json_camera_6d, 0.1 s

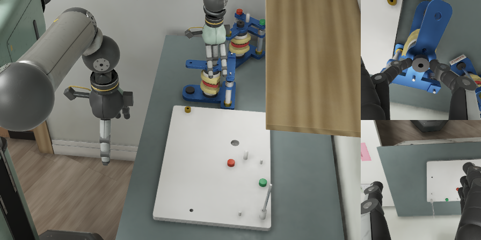R -161 34 1178, 0 72 70, 9 -69 72, 126, tips 0 -75 145, 23 74 147, 0 74 147, -23 74 147. L 109 -210 1725, 0 72 70, -14 -69 71, 26, tips 0 23 145, 23 -99 132, 0 -21 147, -23 -102 129. Base. Camera 1223, 0 -72 -70
{"right": {"position": [-0.161, 0.034, 1.178], "rotation": [-0.996, -0.062, 0.063, 0.088, -0.693, 0.716], "gripper": 0.126, "thumb": [0.000, -0.075, 0.145], "index": [0.023, 0.074, 0.147], "middle": [0.000, 0.074, 0.147], "ring": [-0.023, 0.074, 0.147]}, "left": {"position": [0.109, -0.210, 1.725], "rotation": [-0.991, 0.097, -0.097, -0.137, -0.692, 0.708], "gripper": 0.026, "thumb": [0.000, 0.023, 0.145], "index": [0.023, -0.099, 0.132], "middle": [0.000, -0.021, 0.147], "ring": [-0.023, -0.102, 0.129]}, "base": [0.000, 0.000, 0.000]}

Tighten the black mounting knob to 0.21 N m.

{"right": {"position": [-0.161, 0.034, 1.179], "rotation": [-0.996, -0.061, 0.064, 0.088, -0.693, 0.715], "gripper": 0.126, "thumb": [0.000, -0.075, 0.145], "index": [0.023, 0.074, 0.147], "middle": [0.000, 0.074, 0.147], "ring": [-0.023, 0.074, 0.147]}, "left": {"position": [0.110, -0.210, 1.725], "rotation": [-0.999, 0.035, -0.035, -0.049, -0.698, 0.715], "gripper": 0.010, "thumb": [0.000, 0.017, 0.143], "index": [0.023, -0.102, 0.129], "middle": [0.000, -0.011, 0.144], "ring": [-0.023, -0.100, 0.131]}, "base": [0.000, 0.000, 0.000]}
